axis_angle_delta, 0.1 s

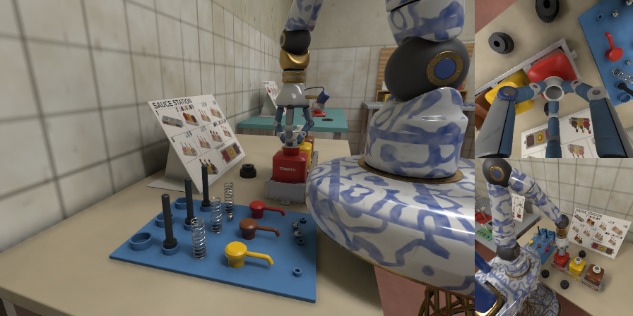R 298 -170 160, 0 1 -100, 85 53 0, 27, tips 0 -22 146, 19 11 146, -18 10 146. Base. Camera 186 525 314, 35 -89 -29, -93 -36 -2

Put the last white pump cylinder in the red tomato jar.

position: 0.0 0.0 0.0; rotation: 0.36 -0.64 -0.68 0.1; gripper: 2.8; thumb: 0.0 -0.1 0.0; index: 0.1 0.1 0.0; middle: -0.1 0.0 0.0
